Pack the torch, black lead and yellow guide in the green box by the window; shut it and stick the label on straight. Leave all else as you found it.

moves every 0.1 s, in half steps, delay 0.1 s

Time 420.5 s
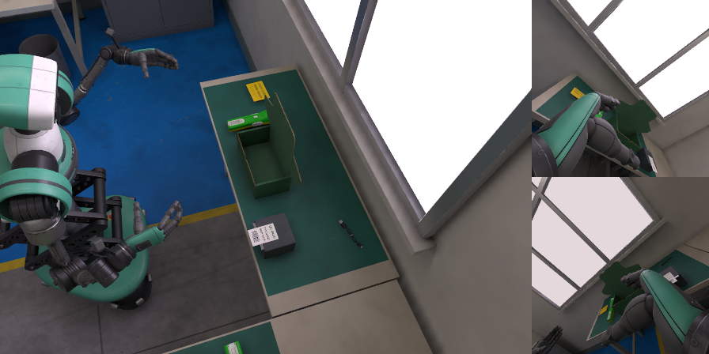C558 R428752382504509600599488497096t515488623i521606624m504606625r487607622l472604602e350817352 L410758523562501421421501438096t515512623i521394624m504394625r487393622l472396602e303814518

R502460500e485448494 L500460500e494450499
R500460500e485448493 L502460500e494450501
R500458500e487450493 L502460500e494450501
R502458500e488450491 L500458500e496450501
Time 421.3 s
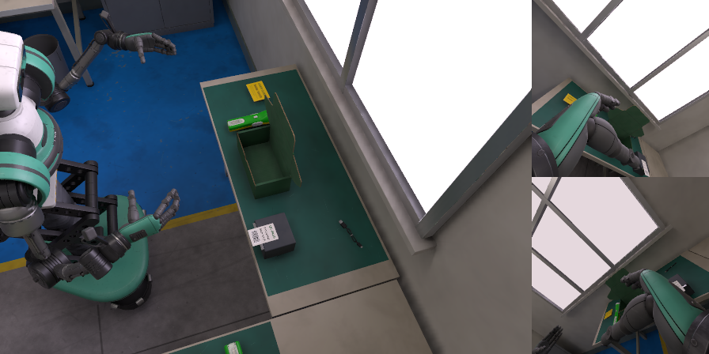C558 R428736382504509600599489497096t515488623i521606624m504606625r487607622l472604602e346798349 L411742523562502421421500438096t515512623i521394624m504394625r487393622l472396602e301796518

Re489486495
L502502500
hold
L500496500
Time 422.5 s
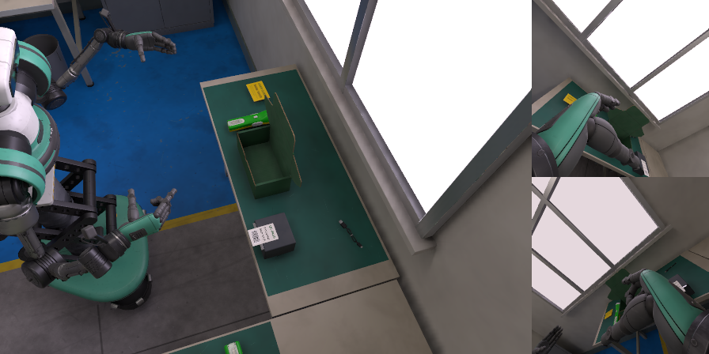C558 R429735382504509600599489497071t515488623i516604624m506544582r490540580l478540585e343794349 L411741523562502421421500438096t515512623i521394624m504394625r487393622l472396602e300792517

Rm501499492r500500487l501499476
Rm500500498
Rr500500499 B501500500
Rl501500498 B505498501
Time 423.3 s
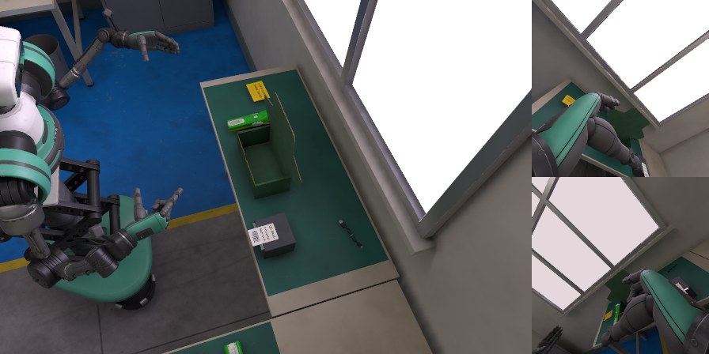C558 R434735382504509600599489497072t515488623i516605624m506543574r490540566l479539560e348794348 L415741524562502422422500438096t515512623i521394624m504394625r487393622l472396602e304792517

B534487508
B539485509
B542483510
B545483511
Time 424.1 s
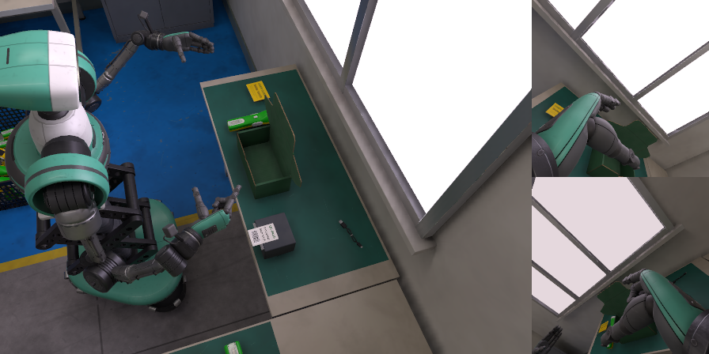C558 R477735385497509600599490504072t515488623i516605624m506543574r490540566l478539560e394794346 L449741525567502426426500433096t515512623i521394624m504394625r487393622l472396602e339792511

B543483511
B540484510
B536486508
B531488507
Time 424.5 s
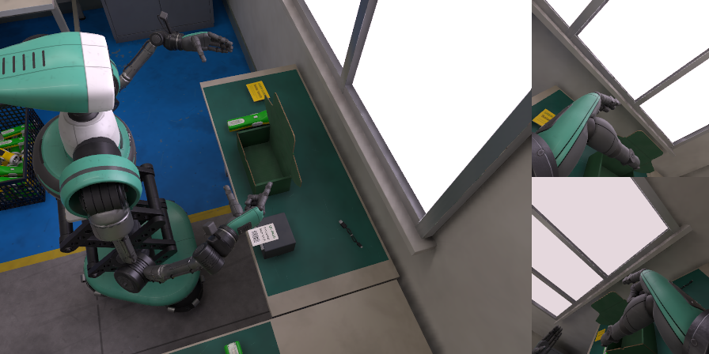C558 R497735388494509599599490507072t515488623i516605624m506543574r490540566l478539560e414794346 L465741527569502428428499431096t515512623i521394624m504394625r487393622l472396602e355792510

B525490506
B520492505
B513495504
B507498502
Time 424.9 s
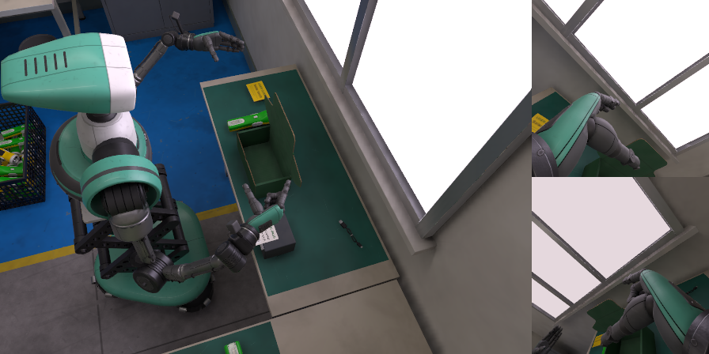C558 R507735389493509599599490508072t515488623i516605624m506543574r490540566l478539560e425794346 L473742528570502429429499430096t515512623i521394624m504394625r487393622l472396602e363792509

hold
hold
hold
hold
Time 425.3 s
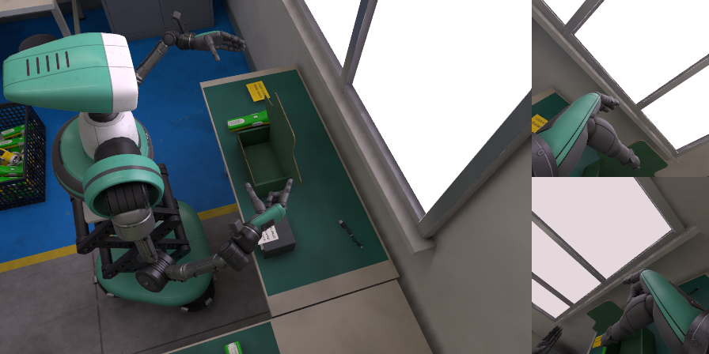C558 R506735390493509599599490508072t515488623i516605624m506543574r490540566l478539560e426794346 L472741528570502429429500430096t515512623i521394624m504394625r487393622l472396602e363792509

hold
hold
hold
hold
E497512
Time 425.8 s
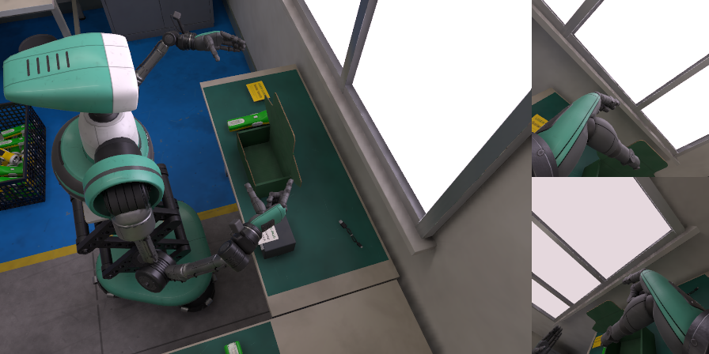C558 R507735390493509599599490508072t515488623i516605624m506543574r490540566l478539560e425794346 L473741528570502429429500430096t515512623i521394624m504394625r487393622l472396602e363792509

E492538
E485570
E481590
E481590
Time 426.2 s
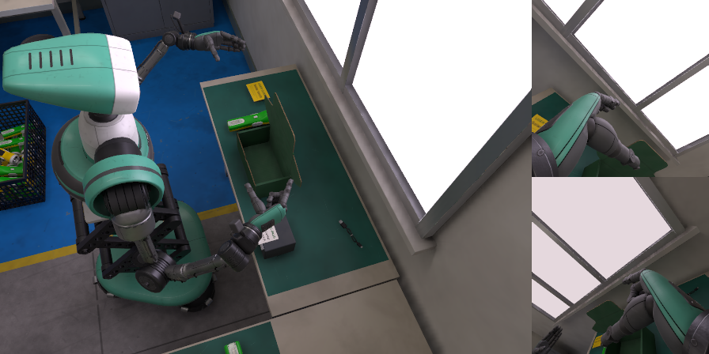C558 R507735390493509599599490508072t515488623i516605624m506543574r490540566l478539560e425794346 L473741528570502429429500430096t515512623i521394624m504394625r487393622l472396602e363792509

E486566
hold
hold
hold
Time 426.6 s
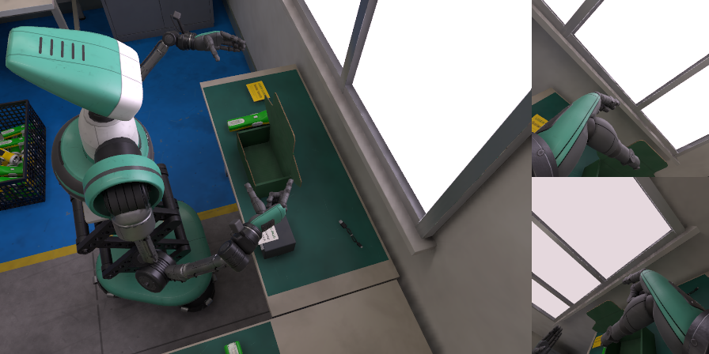C558 R507735390493509599599490508072t515488623i516605624m506543574r490540566l478539560e425794346 L473741528570502429429500430096t515512623i521394624m504394625r487393622l472396602e363792509

hold
hold
hold
R512510503492500498500t500501500i500499500 L505512505507500504500t500499500i500501500m500501500r500501500l500501500
R524522504485498494500t500506502i499494502 L512524511514502510500t500496501i500505501m500505500r500505500l500503502
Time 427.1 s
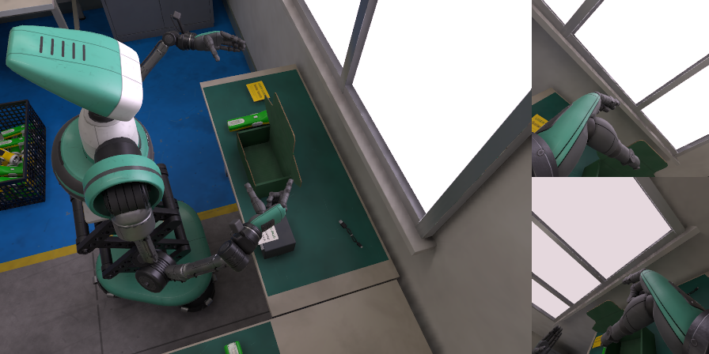C558 R507735390493510599599490508072t515488623i516605624m506543574r490540566l478539560e425794346 L473742528570502429429500430096t515512623i521394624m504394625r487393622l472396602e363792509

R535534507476498490500t500511501i499489501 L519538515523502516500i500505501
R545542509470498488500t500514501i500485499 L522548518528502519500t500496501i500503501m500501500r500504500l500503502
R551548511466496489500t500512498i500488496 L524554520532502520500m500502500r500502500
R551550511464496487500t500509494i500490490 L523554522534502521500
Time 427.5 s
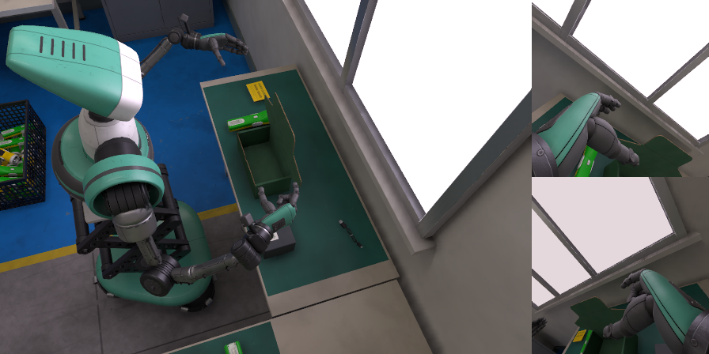C558 R515744391492528596598485512052t515500625i515591625m506543574r490540566l478539560e430791343 L477751531568522430428503431094t515508624i521399625m504398625r488398622l472399604e363789515

R551550509464498487500t500510487i501489484 L523552522534502521500
R551550509466498487500t500511484i501489486 L521550522533502523500
R551552509466496487500t500510487i501490492 L520550519533502523500
R554554507465496485500i500497498 L518546519534504521500
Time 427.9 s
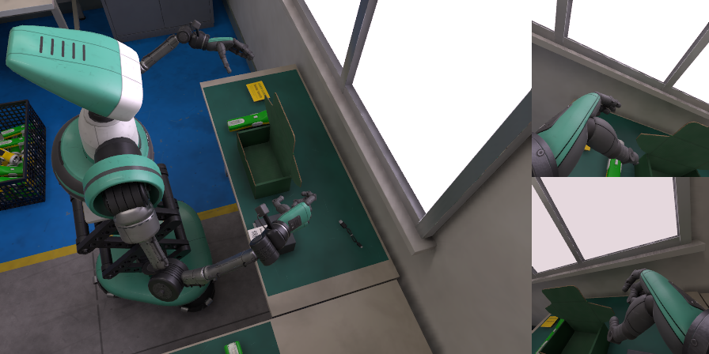C558 R527757393493554584596479521029t516515609i516575608m506543574r490540566l478539560e439785337 L482764537560552439425509434092t515507624i521399626m504399625r488399622l472400605e364782525

R554556505465496485500t500503498i500497500 L518544519532504520500
R554558505466496487500t501502500i500499500 L516542518532504520500
R554558505466496487500t501504500i501496499m500500499r500500499l501500499 L516542518533504523500
R554558505465496485500t501502500i500499500m500500499r500501500l501500500 L516542518533504523500
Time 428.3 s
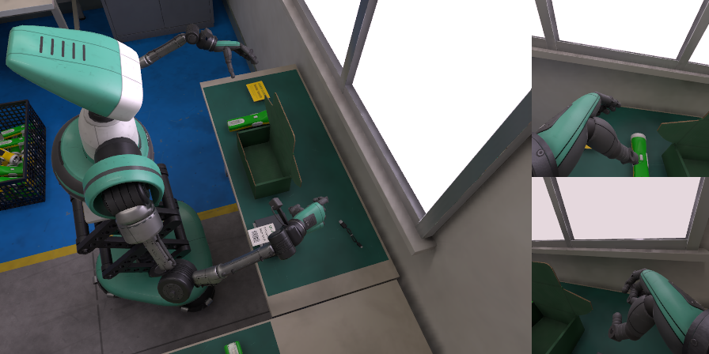C558 R539770394497574567592476530024t516519607i517572608m506543574r490540566l478539560e446781336 L485775541548574452421512440092t515507624i521399626m504399625r488399622l472400605e367777531

R554558505465496485500t500502499i500497499 L514542518534504521500
R554560505467496485500t500505498i501494498m500500498r500501498l500501498 L514542518532504520500
R552560505467496485500t500501500i500501500m500500501r500499500l500501500 L514542518532504520500
R552560507467496485500m500500501r500499500l500500501 L516544518534504521500
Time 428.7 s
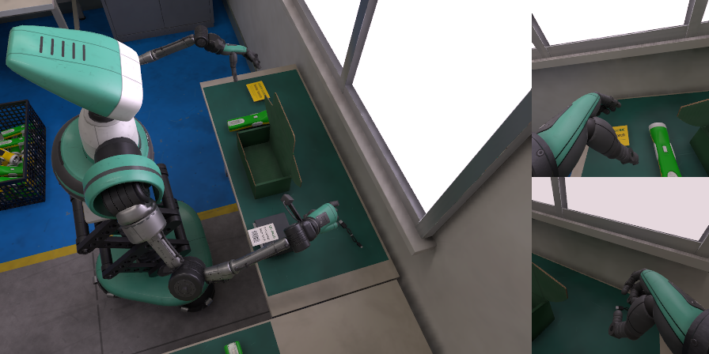C558 R551783394503588547589476540017t516524605i517568606m506543573r490541565l479540558e453777337 L488784546534589470417513445092t515507624i521399626m504399625r488399622l472400605e371772536

R552558507465496485500t500498501l500500501 L516544518534504521500
R552558507465496485500 L516542516532504520500
R549556508467496485500t500499500 L516542516532506520500
R548554508467494485500 L516544516534506521500
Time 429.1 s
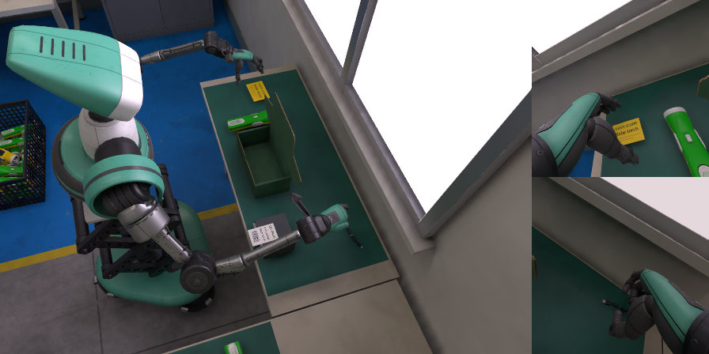C558 R562796395512596524585478548021t516522606i517572607m506544574r490540566l478540559e460775342 L491794550519598491414512451092t515507624i521399626m504399625r488399622l472400605e378770538

R543552509467494485500 L518546517533506523500
R539550508467494485500 L518546519532504522500
R537550507467494485500 L518544519532504520500
R537548507467492485500 L518544519532506520500
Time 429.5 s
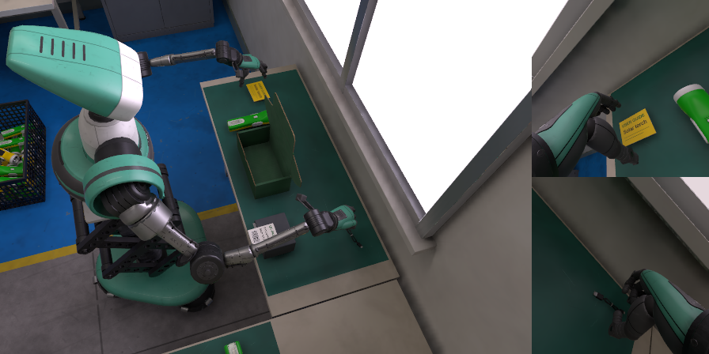C558 R571807395521598500580483557021t516521606i517572607m506544574r490540566l478540559e465774349 L494804555502599514410508457092t515507624i521399626m504399625r488399622l472400605e386771536

R537546507467492485500 L520544517532506522500
R535546509467494485500 L520546519532506522500
R533546506468494486500 L518544517530506520500
R530540505472494487500 L516540516529506517500
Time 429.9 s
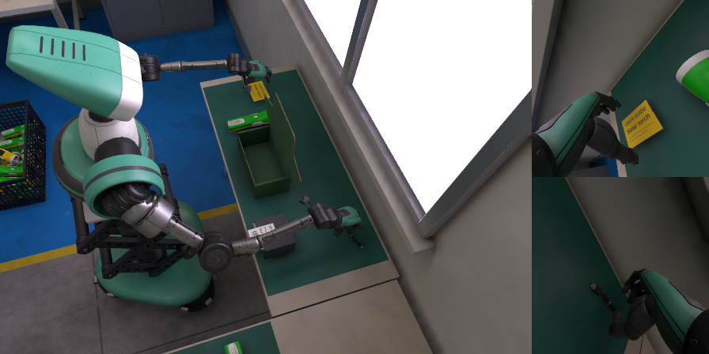C558 R580817395531593479576490565021t516521606i517572607m506544574r490540566l478540559e470772357 L497813560488593536408503462092t515507624i521399626m504399625r488399622l472400605e395772533

R522528503480496489500 L512528511521504514500
R514518503487496493500 L506518508514502510500
R506508501493498496500 L503508503507502504500
hold
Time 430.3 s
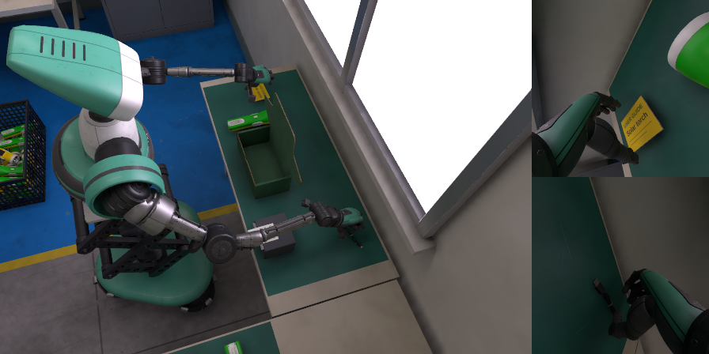C558 R583821396536588470573493568021t516521606i517572607m506544574r490540566l478540559e472772361 L499818562482587546407500464092t515507624i521399626m504399625r488399622l472400605e400773531

hold
hold
R506516500 L495512503
R515530500500502500500 L492524506
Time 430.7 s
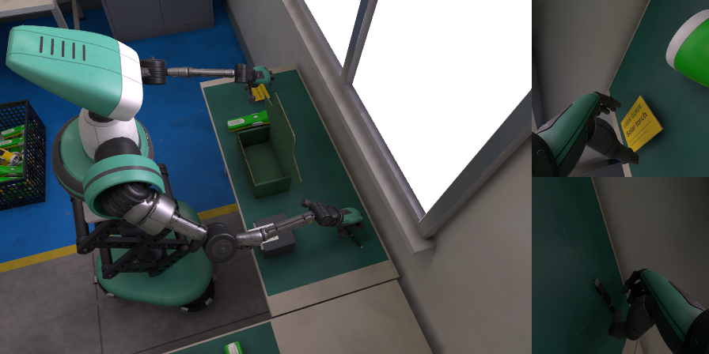C558 R584822396536588469574493567021t516521606i517572607m506544574r490540566l478540559e472771362 L499818562482587547407500465092t515507624i521399626m504399625r488399622l472400605e400773531

R515536500 L492528508500502500500
R513530499 L494526507
R507526496 L497520505
R503518497t500503500i500498500 L500514502t500497500i500502500m500503500r500503500l500502501
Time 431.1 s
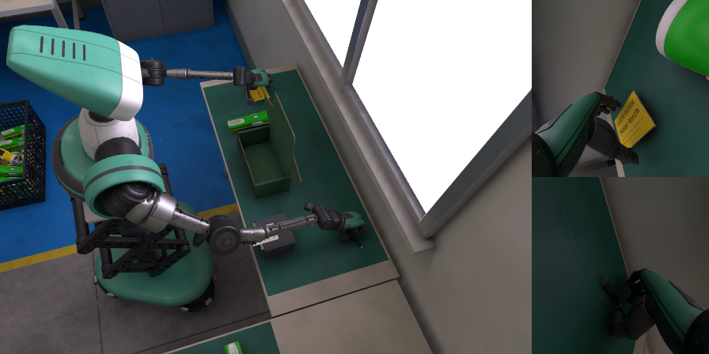C558 R587829396536588469574493567021t516521606i517572607m506544574r490540566l478540559e474770368 L498824564483587547406500465092t515507624i521399626m504399625r488399622l472400605e398774530

R501514496t501505500i500495500 L500508502t500495500i500504500m500505500r500505500l500504502
R501514496 Lt500495500i500504500m500505500r500505500
Rt502504501i501495500 L502502500t500496500i500503500m500505500r500505500l500504502
Ri501495500 Lt500495500i500503500m500505500r500505500l500504502
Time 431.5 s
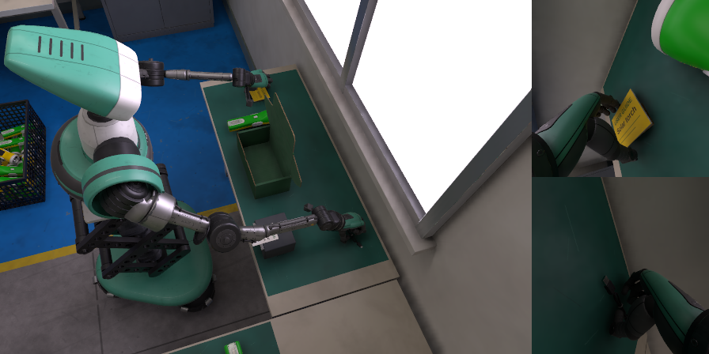C558 R586829395536588469574493567018t515523605i517568607m506543574r490540566l478540559e475769368 L497825564483587547406500465083t515502624i521404626m504404625r488404622l472404606e398774530

Li500503500m500505500r500505500l500504502
Rt502503501i500496500 Lt500496500i500503500m500505500r500505500l500504502
Rt502504501i500496500 Lt500496500i500503500m500505500r500505500l501504501
Ri500496500 Lt500496500i500503500m500505500r500505500l500505501
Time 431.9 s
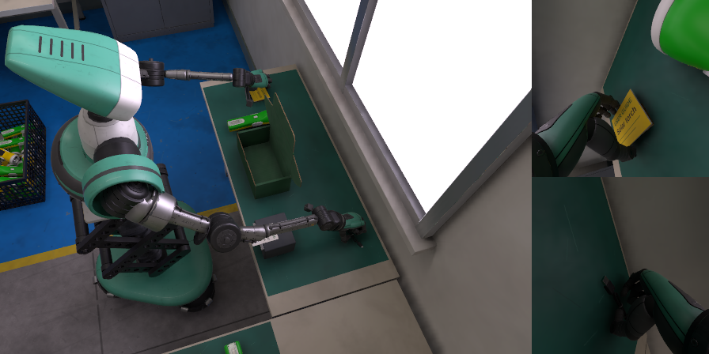C558 R587829395536588469574493567013t515526605i518564607m506543574r490540566l478540559e475769368 L497825564483587547406500465073t515497624i521408626m504410625r488411621l472410609e398774530

Rt502504501i500496501 Lt500501500i500503500m499500500r500505500l500506500
Rt502504501i500496501 Li500503500m500499500r500505500l500506500
Rt502504501i500495501 Li500503500r500505500l500505500
Rt502505500 Li500503500r500505500l500505500
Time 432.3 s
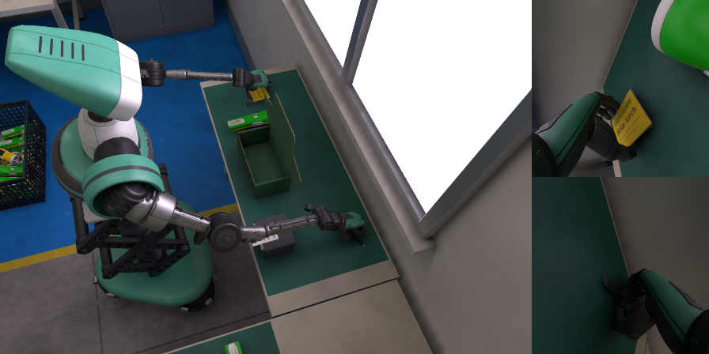C558 R587829396537588469574492567009t515528606i518562608m506543574r490540566l478540559e475769368 L497825564483587547406500465073t515498624i521411626m504410625r488416621l473416609e398774530

Rt502503500i500497500 Li500503500r500505500l500505500
Rt502502499i500498499 Lt500497500i500499500m500501500r500497500l500495500
Rt502504498i501496497m500500497r500501498l501500498 L502500499t500492500i500501500m500502500
Rt502505498i501493497r500500497 L504500499t500487500i500503500m500503500
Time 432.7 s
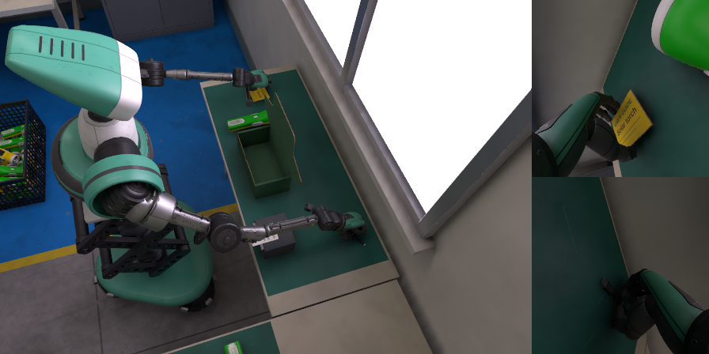C558 R587829396537588469574492567007t516531606i518561607m506543574r490540566l479540559e475769368 L497825564483587547406500465071t515497624i521411626m504410625r488417622l472415609e398774530

Rm500500497l501500497 Li500506500m500503500
Rm500500497r500500497 L502500499t500489500i500508500m500506500r500501500l500501500
Rm500500497r500500497l500500498 Lt500489500i500508500r500502500l500502500
Rm500500497l500500498
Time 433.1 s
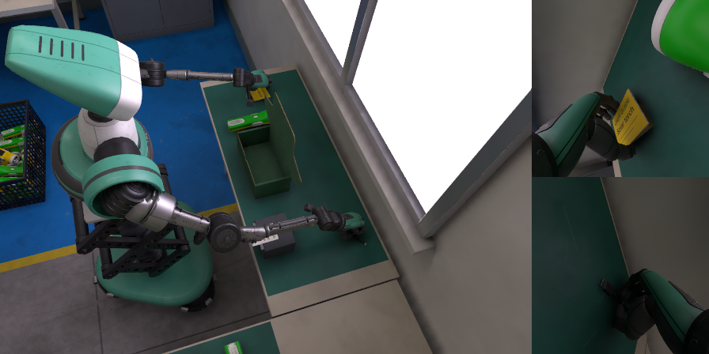C558 R587829395537588469574492567006t516532606i518561607m506544570r490540562l479540556e475769368 L498825564483587547406500465068t515495624i521412625m504411625r488416622l472414609e399774530

Rm500500497r500500497l500500498 L502494500
R499510496 L502482499
R499506496m500500497r500501497l500501498 L498474491500504500500
R499498496 L489472479500514500500
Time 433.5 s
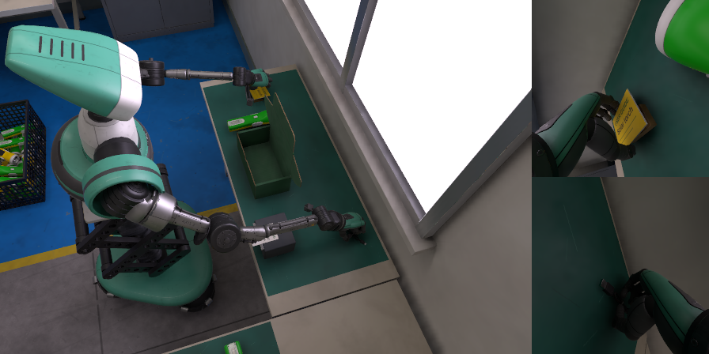C558 R587829395536588469574493567006t516532606i518561607m506544566r490540559l479540554e475769368 L497822563484587547406500466068t515495624i521413625m504411626r488418622l472415609e398774531

R497490497501500502500m500500497r500501498l500501498 L480470466500522502500
R494484499506500501500 L470466455500530502500
R490478500510500502500t501502498i501495498m500501498r500501499l500501498 L464462448500534502500
R483480502514498503500t500500499i501497499m500501500r499502500l500501500 L463460443500538500500e442466535
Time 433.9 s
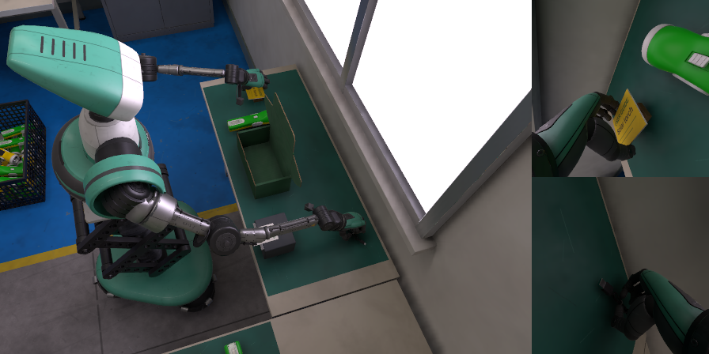C558 R586827395535589472574492567006t517531607i518560608m506544563r490541557l478541552e473770365 L492815555493586550401500486068t515495624i521413625m504411626r488418622l472415609e387771536

R479478503517498504500m500501502l500500501 L465460442500538500500
R472478503521498505500m500500503r500501502 L466462440500538502500
R464474503525496506500r500500502l501499502 L471464435498538501500
R453472505527494507500t499502499i500497499 L477464428498538501500
